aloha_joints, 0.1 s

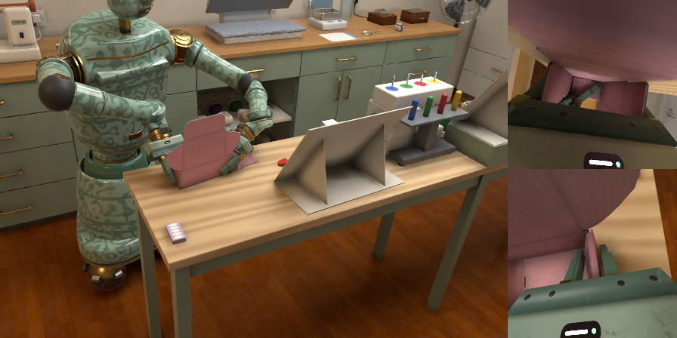R joints 124 30 -120 123 -164 93 -93, 586 -141 789, 68 -12 -72, -17 -99 0, 30. L joints 83 30 -71 80 140 -70 130, 586 6 781, -15 -85 -50, 98 -17 1, 110. Torso joints 137. Base. Camera 1482 -846 1515, -55 65 -52, 74 67 5
[1.452, 0.520, -1.241, 1.398, 2.440, -1.221, 2.268, 1.00, 2.161, 0.520, -2.102, 2.148, -2.860, 1.626, -1.616, 0.27, 0.137, 0.000, 0.000, 0.000]

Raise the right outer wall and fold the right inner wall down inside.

[1.450, 0.516, -1.240, 1.388, 2.443, -1.224, 2.263, 1.00, 2.149, 0.511, -2.121, 2.135, -2.864, 1.617, -1.602, 0.27, 0.137, 0.000, 0.000, 0.000]
